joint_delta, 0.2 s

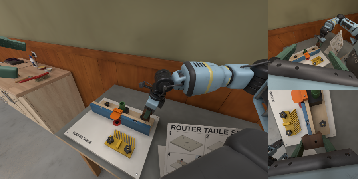R joints 117 55 -110 120 -90 69 20, 419 -223 194, 17 14 -97, 69 -72 1, 57. L joints 85 44 -26 112 -71 78 -17, 401 140 526, 25 -88 -40, -96 -17 -21, 110. Torso joints 510. Base. Camera 106 -30 592, 77 -28 -57, -34 -94 0

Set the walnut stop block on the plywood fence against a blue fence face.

R497491508497516498498489 B500500500
